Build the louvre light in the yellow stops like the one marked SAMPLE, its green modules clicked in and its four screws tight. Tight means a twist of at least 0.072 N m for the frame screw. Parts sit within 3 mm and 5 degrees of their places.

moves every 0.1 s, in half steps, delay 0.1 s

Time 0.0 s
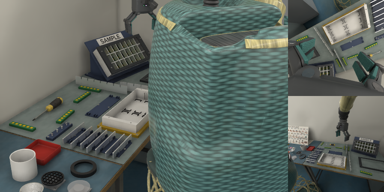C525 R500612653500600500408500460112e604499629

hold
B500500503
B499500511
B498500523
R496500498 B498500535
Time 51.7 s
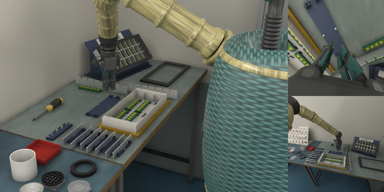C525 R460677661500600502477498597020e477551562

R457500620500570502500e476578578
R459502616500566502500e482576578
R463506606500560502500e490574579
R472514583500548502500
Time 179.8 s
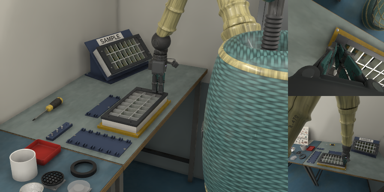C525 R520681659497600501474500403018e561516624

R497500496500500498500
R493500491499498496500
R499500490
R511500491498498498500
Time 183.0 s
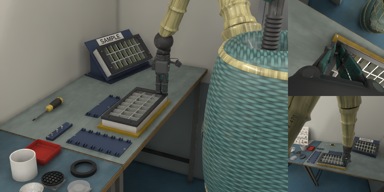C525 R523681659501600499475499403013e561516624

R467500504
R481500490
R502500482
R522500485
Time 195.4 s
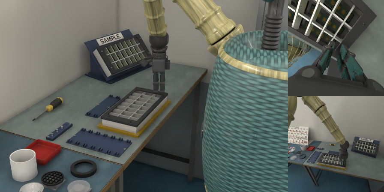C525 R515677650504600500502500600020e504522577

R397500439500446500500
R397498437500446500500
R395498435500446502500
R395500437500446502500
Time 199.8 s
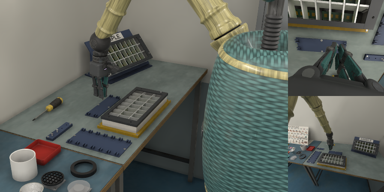C525 R463674634496600501454499411008e520517594

R584500583500444500500
R585500581502444498500
R587500581502444498500
R585498581500446500500
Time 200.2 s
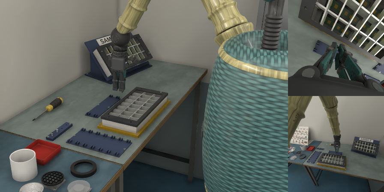C525 R480674651496600500490500400008e541517615

R579500576500450500500
R570504567502454500500
R551510547502466498500
R529512528502480498500
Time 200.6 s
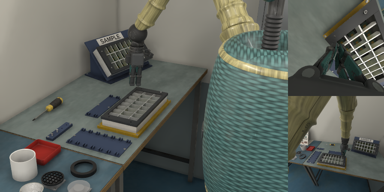C525 R495675665496600498524499403008e560521630

R512508514
hold
R500498498500500500500
R498496498
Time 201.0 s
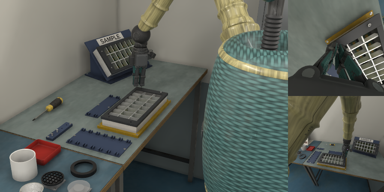C525 R497676667497600499528500404008e561522631

hold
hold
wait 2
R499498496
hold
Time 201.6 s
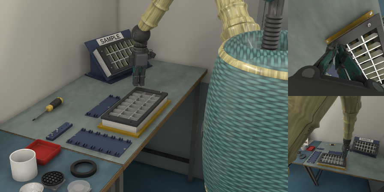C525 R497676667497600499528500404008e561522631

hold
hold
R502500500
R502502502
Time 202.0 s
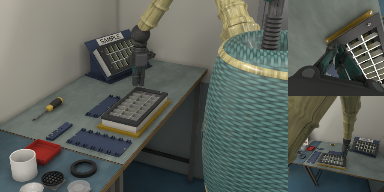C525 R497676667497600499528500404008e561522631

R502502502
R502504500
R502506500
R500508500
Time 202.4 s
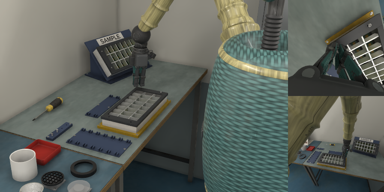C525 R497677667497600499528500404008e560523632

R500508498
R500508498
R500508498
R500508498
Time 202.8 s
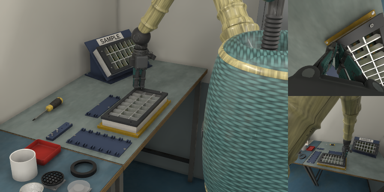C525 R497680667497600499528500404008e559524632

R500508500
R500508500
R500506498
R500504498
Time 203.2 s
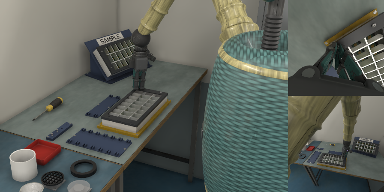C525 R497681667497600499528500404008e558525633

R500504498
R500504500
R500500500500500500500
hold
hold
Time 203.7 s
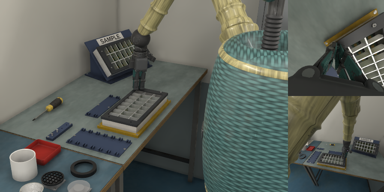C525 R497681667497600499528500404008e558525633

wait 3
R500500498500500500510
R500500498500500500505
hold
hold
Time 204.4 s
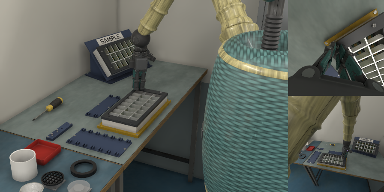C525 R497681667497600499528500404013e558525633

hold
R499500496
R499500490502502496500
R505500491503502494500
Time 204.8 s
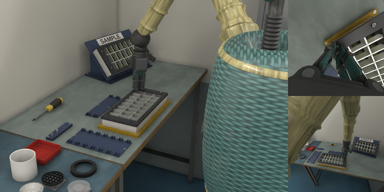C525 R497681667498600500527500404013e556524631

R513500496
R526500499
R536500504
R538500505
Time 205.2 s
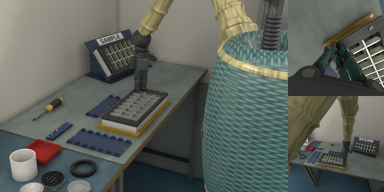C525 R502681668499600500527501404014e557523631

R535500506
R531500512
R514500520
R488500515
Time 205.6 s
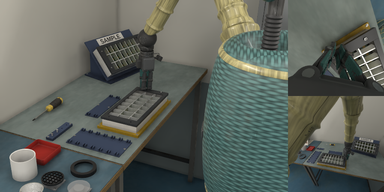C525 R506681670499600500527500404014e561524633

R470500500
R463500493
R461500491
R457500491
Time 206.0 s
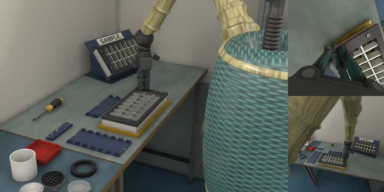C525 R500681669500600500527500404013e557525632

R461500491
R471500486
R493498479
R514498486
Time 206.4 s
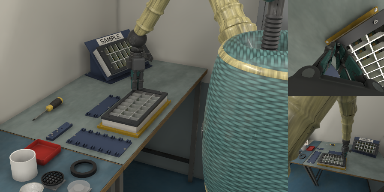C525 R495681666500600500527500404014e553524630

R527500497
R536500504
R540500505498500500500
R540500505
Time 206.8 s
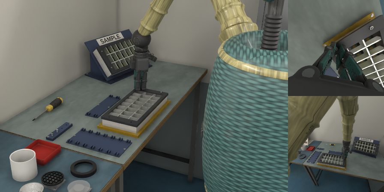C525 R501681667499600500527500404013e557523631

R537500507
R531500512
R510500519
R486500512
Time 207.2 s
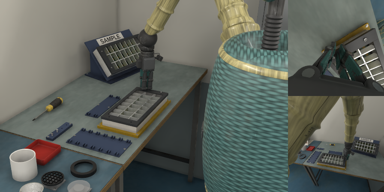C525 R506681671499600500527500404014e562524633

R472500499
R465500494
R463500491
R461500493
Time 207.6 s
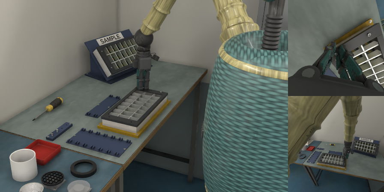C525 R500681669500600499527500404013e557525632

R463500491
R471500486
R493500479
R514500484
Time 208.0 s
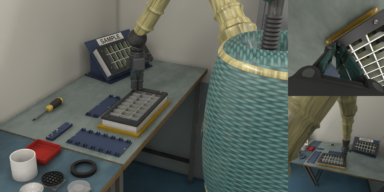C525 R495681666500600500527500404013e553524630

R529500497
R536500504
R540500505
R540500505
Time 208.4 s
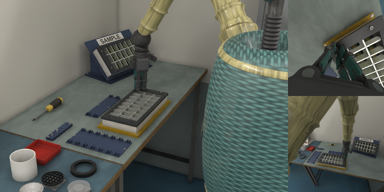C525 R501681667499600500528500404013e557523631

R537500507
R522502503
R498500502
R472500497
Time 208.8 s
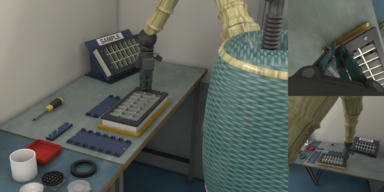C525 R505681669499600500527500404013e560523632

R455500490
R459500491
R474500497
R482498502
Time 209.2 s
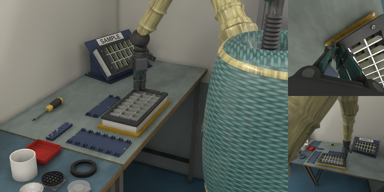C525 R497681668500600500527500404013e554524631

R480498502
R486500498
R497500496502500502503
R508498497501500504500
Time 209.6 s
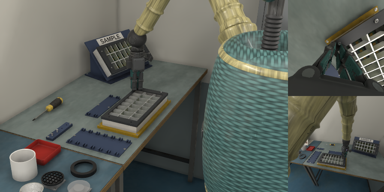C525 R495681667499600500527500404017e553525631

R516498500499498506500
R514498502499498506500
R506500501500500504500
R500500500
